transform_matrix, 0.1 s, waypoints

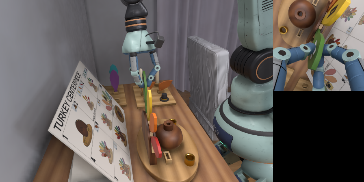R 367 70 245, -5 22 -97, 100 1 -5, 4, tips 0 -13 146, 7 4 144, -7 4 144. Base. Camera 427 559 481, -7 -88 -47, -99 11 -6
matrix: 0.002 0.999 -0.048 0.367 0.976 0.009 0.218 0.070 0.218 -0.047 -0.975 0.245; gripper: 0.004; thumb: 0.000 -0.013 0.146; index: 0.007 0.004 0.144; middle: -0.007 0.004 0.144
base: 0.000 0.000 0.000

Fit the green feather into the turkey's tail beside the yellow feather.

matrix: 0.002 0.999 -0.047 0.366 0.976 0.008 0.218 0.071 0.218 -0.047 -0.975 0.240; gripper: 0.000; thumb: 0.000 0.002 0.138; index: 0.003 -0.007 0.140; middle: -0.004 -0.006 0.140
base: -0.001 0.000 0.000
